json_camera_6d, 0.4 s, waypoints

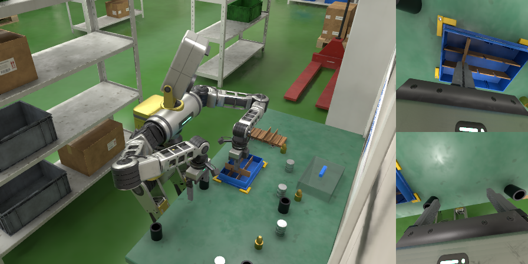R 2 221 1295, -1 82 57, -51 49 -71, 110. L 181 163 1518, -1 82 57, 51 -48 71, 2. Base. Camera 1059, 1 -82 -57
{"right": {"position": [0.002, 0.221, 1.295], "rotation": [0.862, 0.292, -0.414, -0.507, 0.488, -0.711], "gripper": 0.110}, "left": {"position": [0.181, 0.163, 1.518], "rotation": [-0.858, -0.302, 0.416, 0.513, -0.481, 0.710], "gripper": 0.002}, "base": [0.000, 0.000, 0.000]}

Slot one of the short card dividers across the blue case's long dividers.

{"right": {"position": [0.002, 0.221, 1.295], "rotation": [0.862, 0.292, -0.414, -0.507, 0.488, -0.711], "gripper": 0.110}, "left": {"position": [0.180, 0.187, 1.534], "rotation": [-0.858, -0.302, 0.416, 0.514, -0.481, 0.711], "gripper": 0.000}, "base": [0.000, 0.000, 0.000]}
